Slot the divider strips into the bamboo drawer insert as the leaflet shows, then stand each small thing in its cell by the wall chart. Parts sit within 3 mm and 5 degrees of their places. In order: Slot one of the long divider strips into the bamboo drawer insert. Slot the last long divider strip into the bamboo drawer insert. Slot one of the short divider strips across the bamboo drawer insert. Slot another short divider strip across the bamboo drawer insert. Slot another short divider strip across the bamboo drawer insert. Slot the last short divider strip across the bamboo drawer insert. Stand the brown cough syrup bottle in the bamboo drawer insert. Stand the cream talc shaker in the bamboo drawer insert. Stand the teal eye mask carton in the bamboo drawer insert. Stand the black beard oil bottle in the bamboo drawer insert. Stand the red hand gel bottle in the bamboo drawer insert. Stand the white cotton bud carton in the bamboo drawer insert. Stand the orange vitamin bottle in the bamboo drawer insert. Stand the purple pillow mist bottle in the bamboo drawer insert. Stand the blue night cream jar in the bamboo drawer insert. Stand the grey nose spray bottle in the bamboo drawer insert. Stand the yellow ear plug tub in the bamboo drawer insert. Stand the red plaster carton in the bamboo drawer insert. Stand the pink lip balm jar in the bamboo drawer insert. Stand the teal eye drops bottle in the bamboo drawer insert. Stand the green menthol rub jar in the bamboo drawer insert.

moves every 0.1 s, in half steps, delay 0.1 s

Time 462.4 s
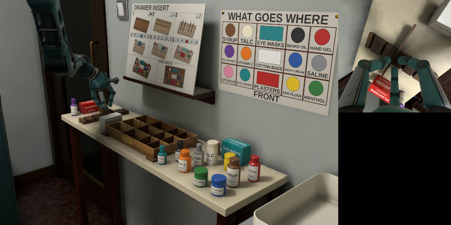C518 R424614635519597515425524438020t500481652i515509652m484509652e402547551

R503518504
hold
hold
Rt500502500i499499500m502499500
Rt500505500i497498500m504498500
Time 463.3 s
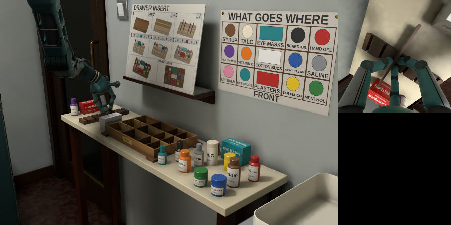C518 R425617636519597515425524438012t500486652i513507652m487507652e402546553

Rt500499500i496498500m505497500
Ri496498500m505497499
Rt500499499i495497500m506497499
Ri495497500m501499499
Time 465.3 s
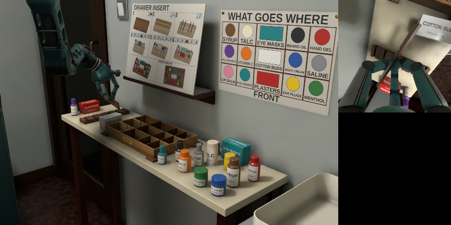C518 R430602628519597512413523456000t500487652i506503651m494503652e403548547

R538492454501536507500
R539496453500536509500
R539498453500536509500
R536502453501536512500
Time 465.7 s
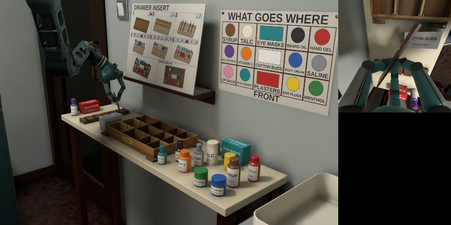C518 R438601618516598508404518480000t500487652i506503651m494503652e405549544

R532504452501536512500
R531506451499536511500
R527508453499536511500
R524508454499536511500
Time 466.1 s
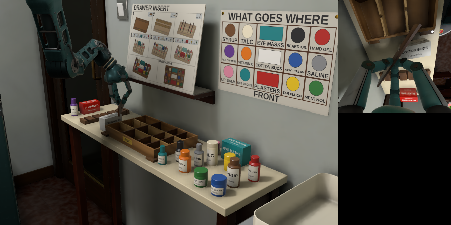C518 R445601608510599505401510506000t500487652i506503651m494503652e408550542

R523508456500536509500
R522506458498536508500
R521504459499536506500
R521502464497536505500
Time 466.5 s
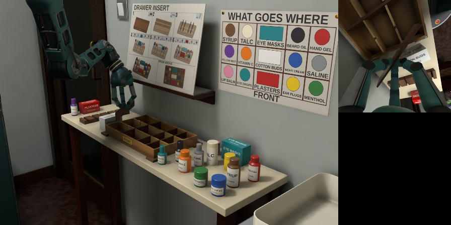C518 R450603599504600503405503532000t500487652i506503651m494503652e410550540

R521502468497536505500
R523500474498538504500
R525500475498538504500
R524500476497536501500
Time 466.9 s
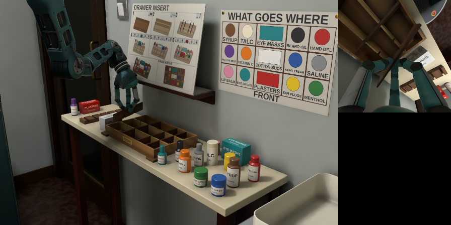C518 R454603593501600502415500553000t500487652i506503651m494503652e413550541

R522502480497534501500
R517508484497528501500
R513512489497520501500
R506510494500510500500
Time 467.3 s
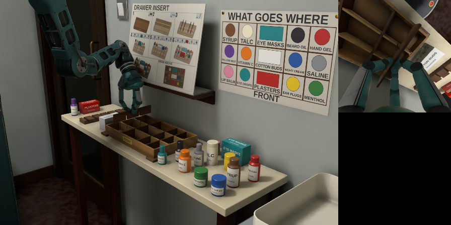C518 R459604588500600500433500574000t500487652i506503651m494503652e416549543

R503504499500504500500
R500500500
hold
hold
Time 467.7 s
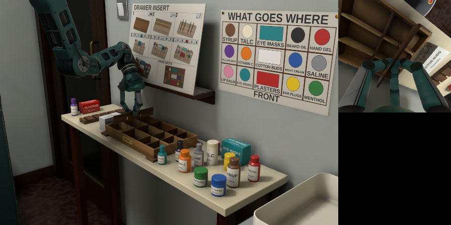C518 R460605587500600500437500577000t500487652i506503651m494503652e417548543

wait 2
R497508501500498496500
R497514501500498491500
R497516501500498491500
R500512500500500496500
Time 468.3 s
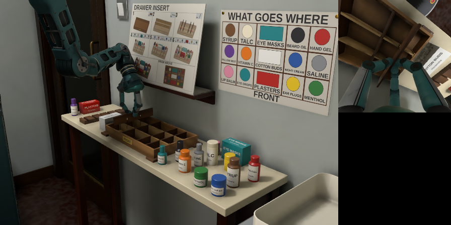C518 R459607587503600500436502577000t500487652i506503651m494503652e416549543

R498508499
R498504499
R498508499499500502500
R502514501497500505500
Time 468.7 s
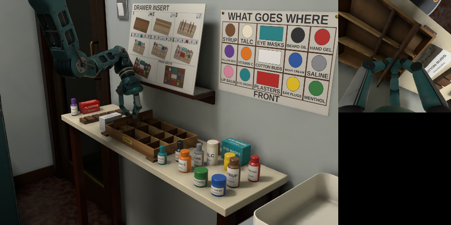C518 R459609587505600500436503577000t500487652i506503651m494503652e415549542

R504518502495500504500
R504520502496500503500
R500518500
R500514500
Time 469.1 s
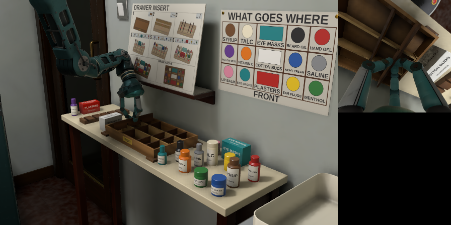C518 R459612587502600497436503577000t500487652i506503651m494503652e416548544

R500508500
hold
R500500500
hold
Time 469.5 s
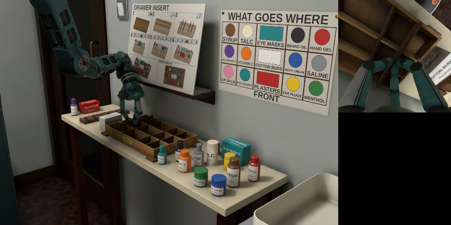C518 R459614587502600497436503577000t500487652i506503651m494503652e417548545

hold
R500508500
R500516500
R500518500
R500512500
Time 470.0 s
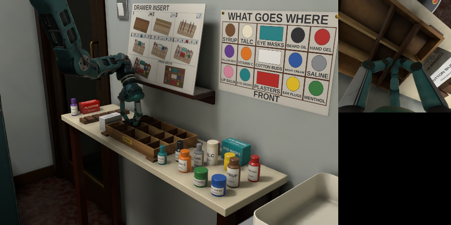C518 R459617587502600497436503577000t500488652i506503651m494503651e417548545

R500506500
hold
hold
R501498498t500516491i481489486m519489486
Rt500506497i493496496m507496496
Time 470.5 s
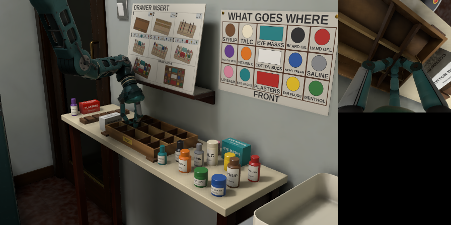C518 R459618587502600497436503577000t500487652i506503651m494503652e417548545

Rt500499500i501500500m499500500
R501500498t500499500
Rt500499500i501501500m499501500
R501496498t500498499i502501499m498501499
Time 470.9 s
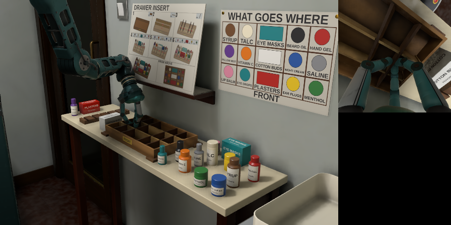C518 R459617587502600497436503577005t500485652i507504652m493504652e417548545

R501478498t500497499i503502499m497502499
R502460496t500498499i501501499m499501499
R507458486501500498500t500494500i509505500m491505500
R516466470502500496500t500489501i513508501m487508501
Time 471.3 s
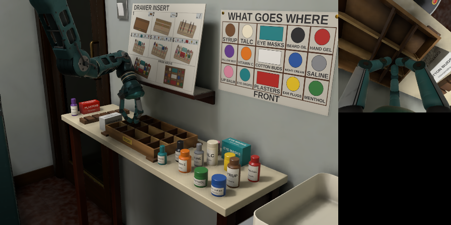C518 R460612587502600497436503577010t500483651i510506651m490506651e416548544

R532476444502500492500t500487501i515509501m485509501
R546484422501502489500t500492501
R554490406502502488500t500497500
R558492404503502486500
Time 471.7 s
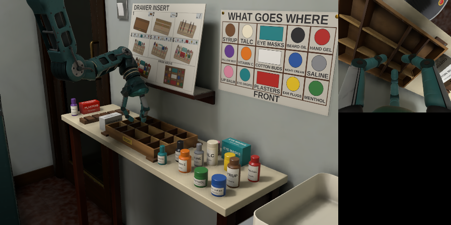C518 R467607574508600499437506577041t500470653i524514652m476514652e414550536

R559492405501502485500
R561490406501502485500
R565490407501502485500
R566490408501502485500
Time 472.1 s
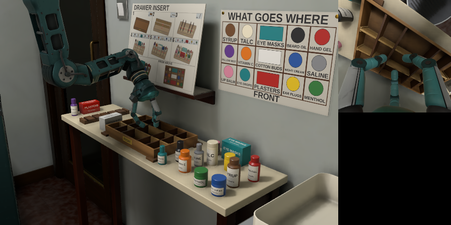C518 R481605554517598501439510578042t500470652i526515652m475515652e410552526

R566490408501502485500
R568488409501502485500
R568486409500502487500
R568486409500502487500
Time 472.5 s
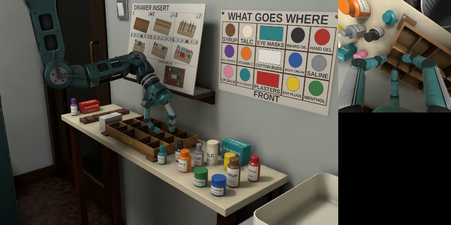C518 R495603536527596502441514579042t500470652i526515652m475515652e408553522

R567486411500502487500
R567486411501504485500
R567484411501504485500
R567484411500502487500
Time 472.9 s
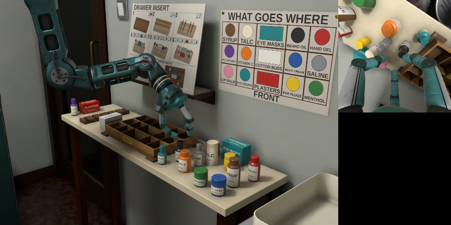C518 R509600517535594503444519581042t500470652i526515652m475515652e413552521

R568482409502502488500
R568482409503502486500
R566480408501502485500
R566480410500502487500
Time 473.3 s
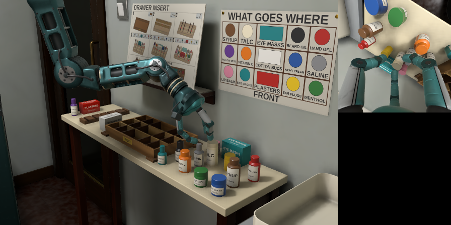C518 R523596498544590504446522581042t500470652i526515652m475515652e422551518

R564484414502502488500
R559490418502502488500
R544502437500502491500
R528510460499502493500
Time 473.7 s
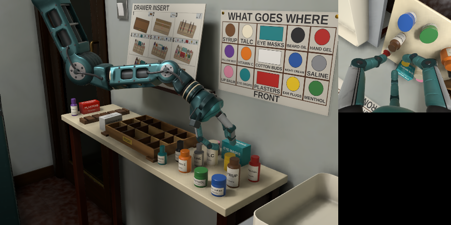C518 R536594481551586505449525582042t500470652i526515652m475515652e433547511

R513510484
hold
hold
hold
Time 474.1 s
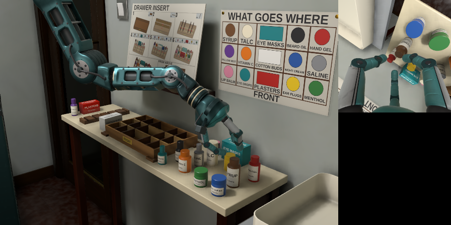C518 R539595477553585504450527583042t500470652i526515652m475515652e437545509

R500500500
hold
hold
hold
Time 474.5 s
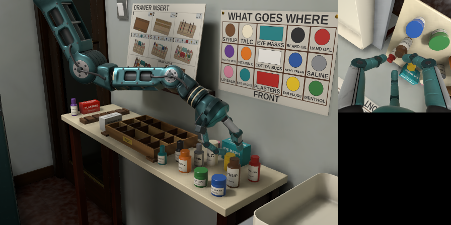C518 R539595477553585504450527583042t500470652i526515652m475515652e437545509

R501520498
R502540496
R502552496
R501552498
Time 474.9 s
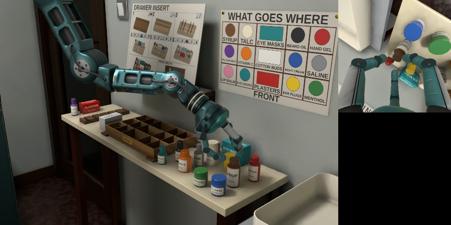C518 R539600477553585504450527583042t500470652i526515652m475515652e438545508

R498544499
R497530501
R500514500
hold
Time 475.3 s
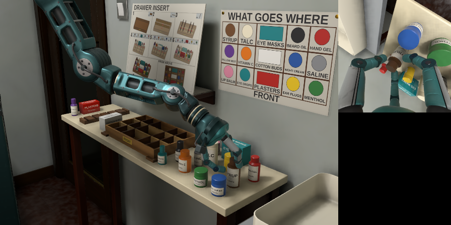C518 R539609476553585504451527583042t500470652i526515652m475515652e440544508

R502500501
Rt500502500i498499500m502499500
Rt500505500i496498500m504498500
hold
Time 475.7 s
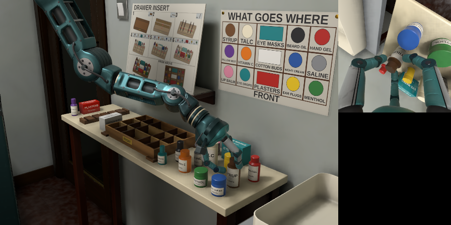C518 R539609477553585504451527583041t500471652i525514652m475514652e440543508

Rt500505500i496498500m504498500
Rt500504500i496498500m504498500
Rt500501500i499500500m501500500
Rt500502499i496498498m504498498
Rt500505497i493496496m508495496
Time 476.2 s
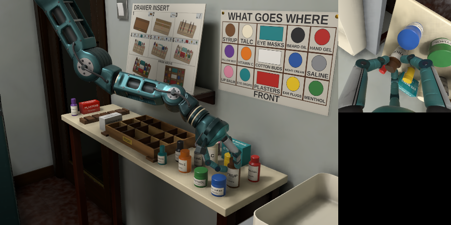C518 R539609477553585504451527583031t500477652i521512652m479512653e440543508

R498498499t500506497i492495496
R496480503t500506498i492495497m509495497
R493458510500498500500t500506498
R477442531501494503500m509495497
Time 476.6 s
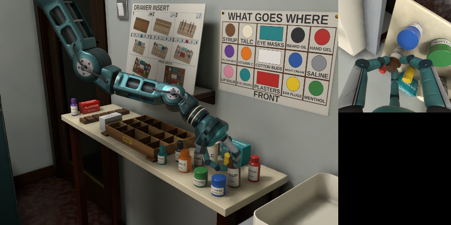C518 R539608477553585504451527583028t500478651i518511651m480512652e439544508

R459436555500490504500t500507497i493496497m510494495
R447438574500488504500t500508497i492495496m511493495
R443444583501486503500t500509496i491494495m512493494
R441454591503486504500i491494496
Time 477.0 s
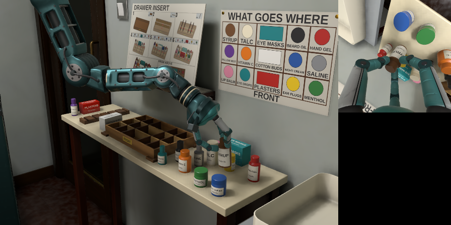C518 R532595486551586507445526580027t500478651i518511651m480511652e429549513

R443464594503486504500t500509497
R446472598504484502500
R449480602504484502500
R449488604504484500500
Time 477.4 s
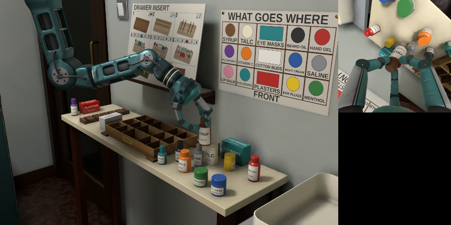C518 R520587506548587513437524574027t500479652i518510651m480511652e416552518

R451492605504484497500
R450498607504484497500
R448500606504484497500
R446502603505484496500
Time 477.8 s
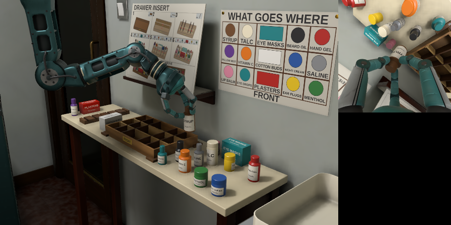C518 R509585528547586520429523567027t500479652i518510651m480511652e405553520

R443504599503484495500
R436502595503484495500t500509496m511492494
R430500594504484493500m511492494
R429498591504482493500m511492495
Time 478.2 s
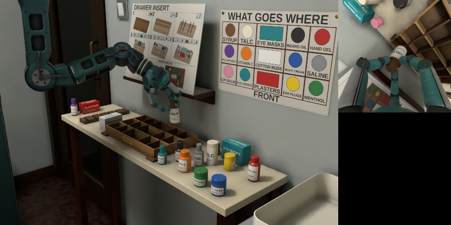C518 R496586549548584526423525559027t500479652i518510651m480511652e396553516

R427498591503482495500m511492495
R426500590500484496500m511492495
R427504591499486497500m511492494
R433510593497486501500m511492494
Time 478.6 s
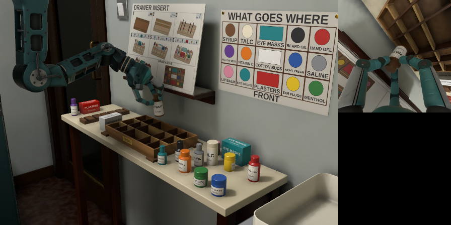C518 R481585567548581532418529550027t500479652i518510651m480511652e394552510

R441514598498488504500m511491494
R449524602496490507500m511492494
R460532597494492511500m511491494
R477536574494494511500m511491494
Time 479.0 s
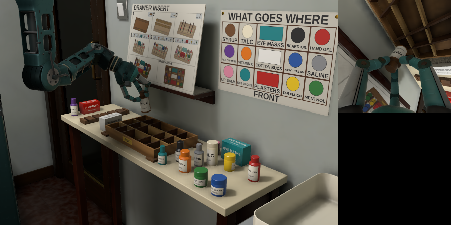C518 R468588587545583534414529543027t500479652i518510651m480511652e401553515

R491536547496496507500i492494496m510491495
R496522520i492494496m510491495
Ri492494496m510491495
R501498498i492494496m510491494
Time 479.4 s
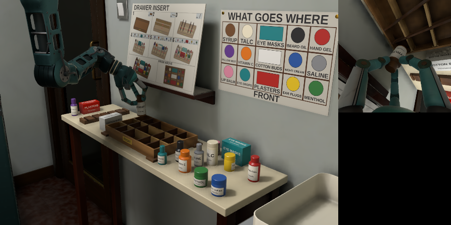C518 R464595598540586532412526539027t500479652i518510651m480511652e405553524

Ri492494496m510491494
R500500500i492494496m510491494
Ri492494496m510491495
Ri492494496m510491495
